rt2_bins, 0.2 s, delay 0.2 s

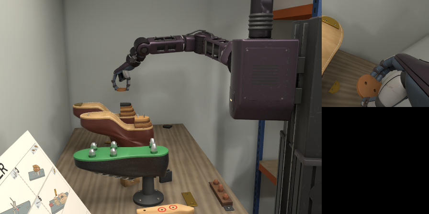R 558 -368 248, 0 -1 -100, 98 -20 0, 38, tips 13 12 105, 20 63 106, 5 63 105, -9 36 47, -18 35 43. Base. Camera 202 909 456, 14 -97 -22, -99 -14 -1

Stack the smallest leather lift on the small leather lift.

0 121 142 131 127 127 156 182 129 128 127 128 128 128 128 128 128 128 128 128 128 128 128 128 128 128
